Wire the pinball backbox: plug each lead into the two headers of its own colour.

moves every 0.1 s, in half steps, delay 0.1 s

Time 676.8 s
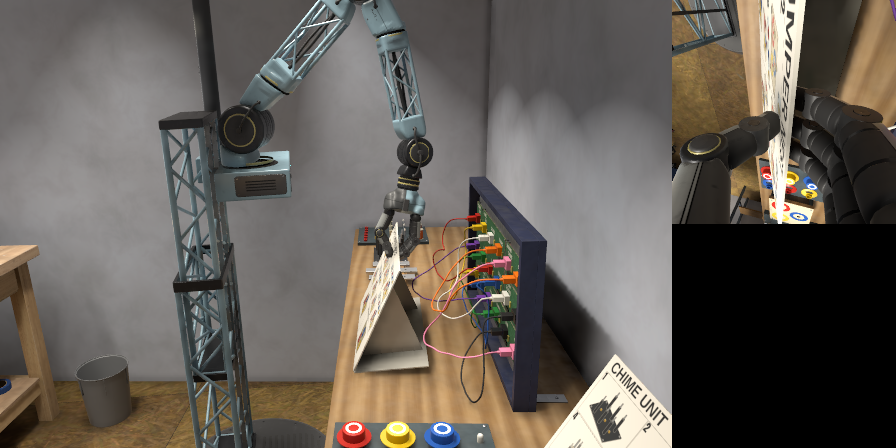C516 R538626601478596485597521490000t500486675i530505677m500506677r470508677e522449622

R528510499
R521508498
R513506499
R508504499
hold
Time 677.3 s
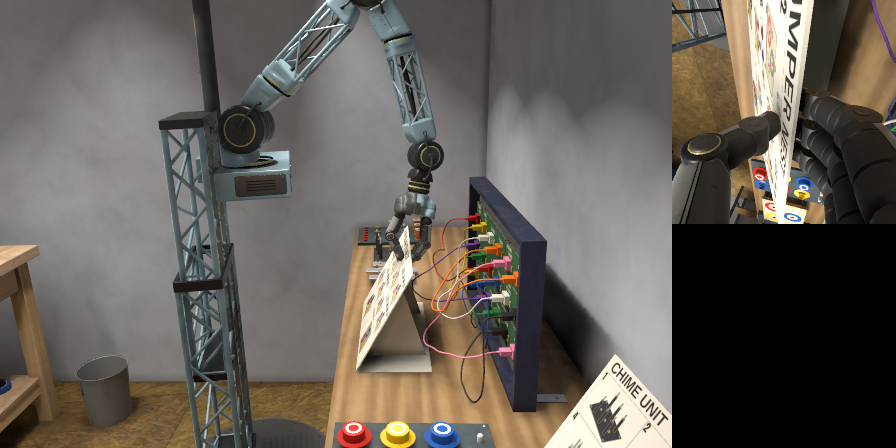C516 R544628601478596485597521491000t500486675i530505677m500507678r470508677e524452622

hold
hold
R500502500500500500500t500513494i500493497m500493497r500494498
Rt500499500i500499500m500499500r500499500
Ri500501500m500501500r500501500
hold
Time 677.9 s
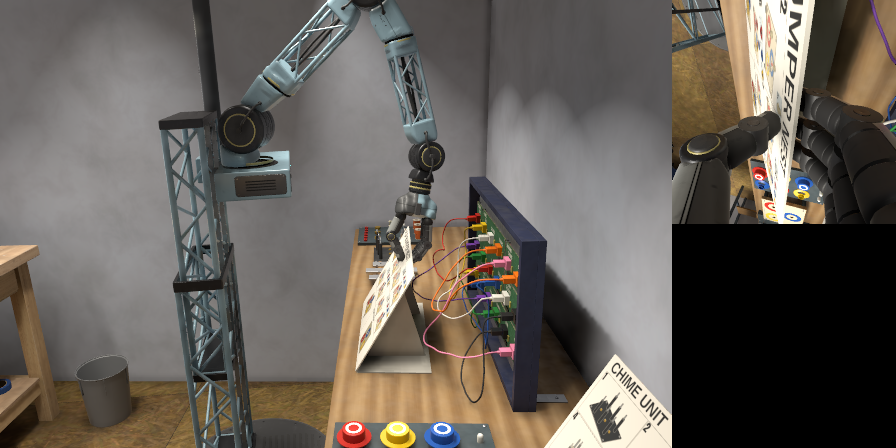C516 R544629601478596485597521491000t500484675i530506678m500508678r470509678e524452622

Rt500500499i500501499m500501499r500501499
Rt500499499
Rt500495500i500505500m500505500r500505500
Rt500489501i500514500m500513500r500511500
Rt500487501i500517500m500516500r500514500
Rt500487500i500516500m500515500r500514500
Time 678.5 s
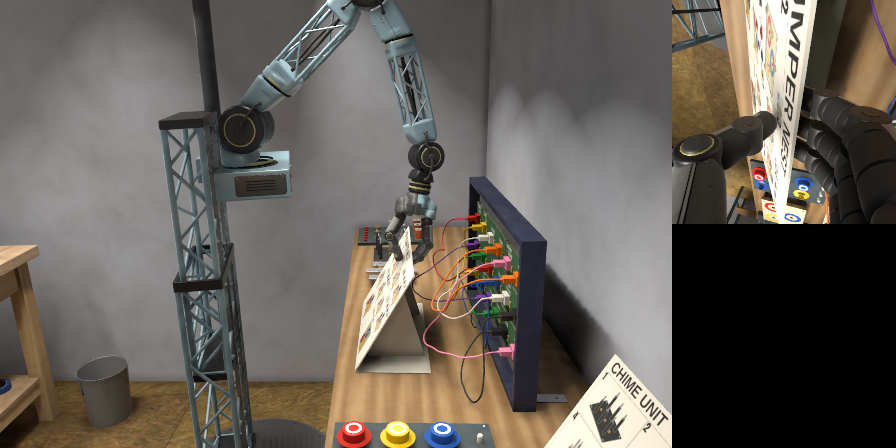C516 R544629601478596485597521491019t500476675i530518677m500519678r470519677e524452622

Rt500488500i500513500m500512500r500512500
Rt500488500i500512500m500511500r500511500
Rt500487500i500512500m500511500r500511500
Rt500487500i500512500m500512500r500512500
Rt500489500i500510500m500510500r500510500
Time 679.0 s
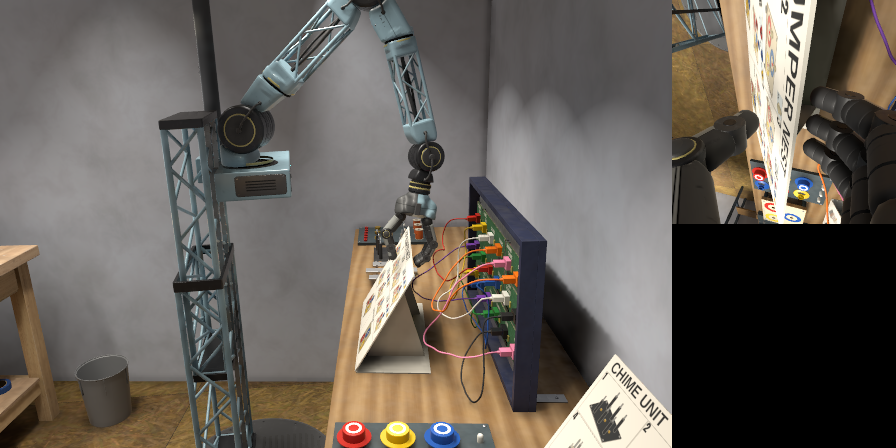C516 R544629601478596485597521491055t500459676i530537678m500537678r470537678e524452622

Rt500494500
Rt500498500
Rt500501500
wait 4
R502498499
R504494500
R509484501
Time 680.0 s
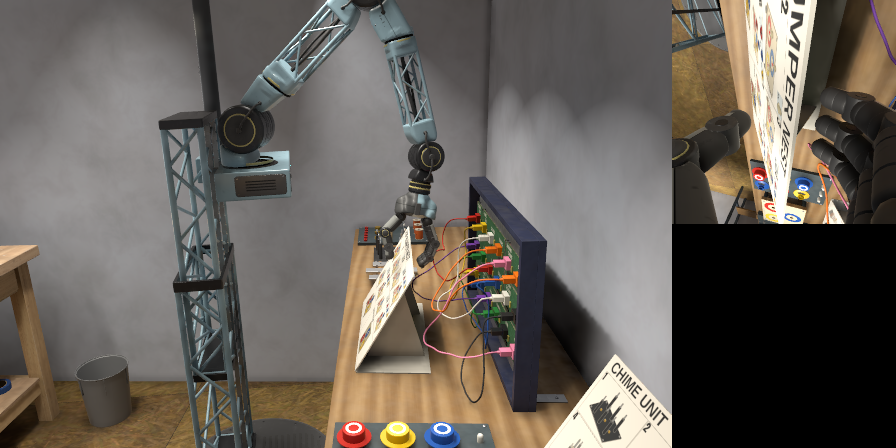C516 R544628601478596485597521491065t500454676i530543677m500543678r470543678e524452622

R513472499
R510458498
R499444498
R489432500
R481426501
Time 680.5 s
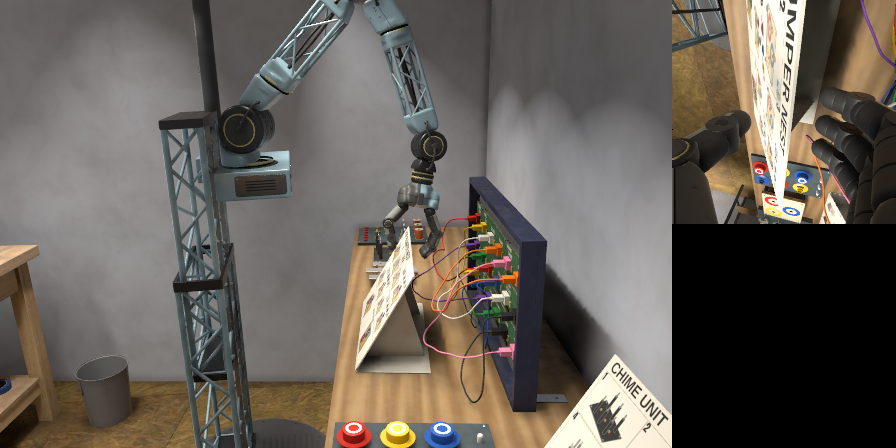C516 R545618601478596485597520491065t500454676i530543677m500543678r470543678e515444622

R477422503
R476422504
R468422502
R462420503
R458420503
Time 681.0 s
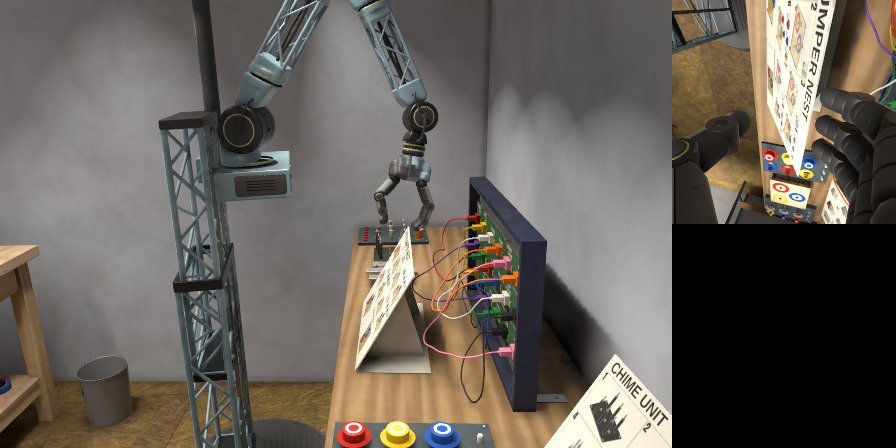C516 R539599601479597485598520491065t500454676i530543677m500543678r470543678e495430624

R456422503
R460436502
R472454501
R487476501
hold
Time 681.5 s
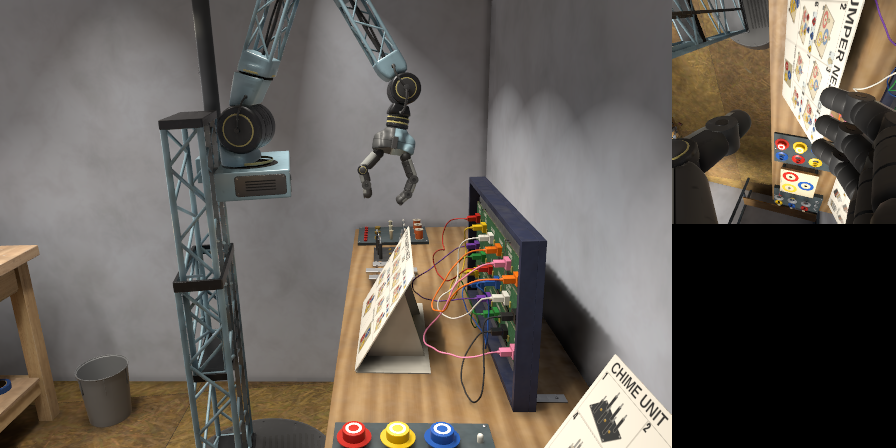C516 R529583602479597485598520491065t500454676i530543677m500543678r470543678e478422627

hold
hold
R500500500
hold
hold
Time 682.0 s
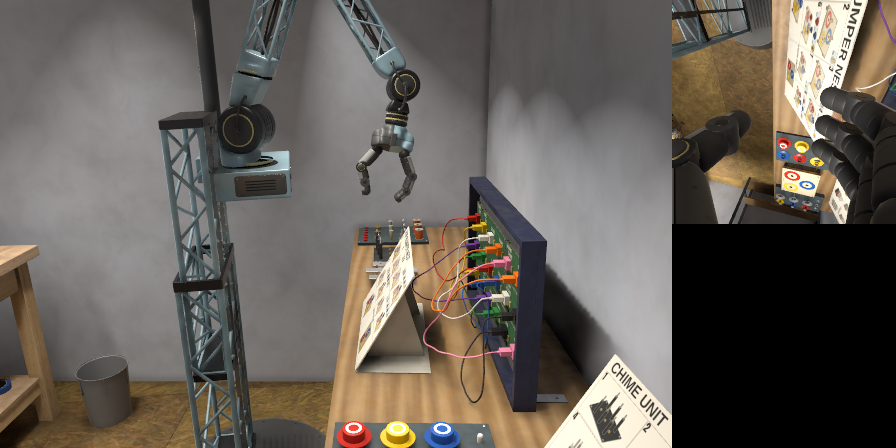C516 R529582602478596485597521490065t500454676i530543677m500543678r470543678e478422627

hold
hold
hold
hold
hold
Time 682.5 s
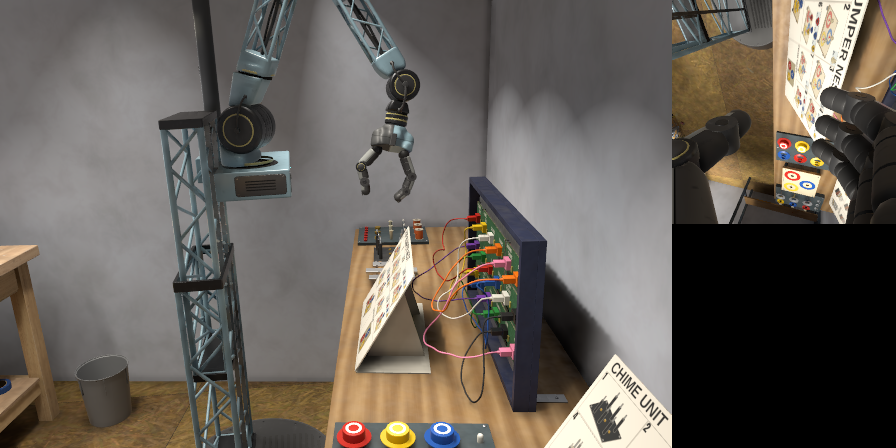C516 R529582602478596485597521490065t500454676i530543677m500543678r470543678e478422627

done
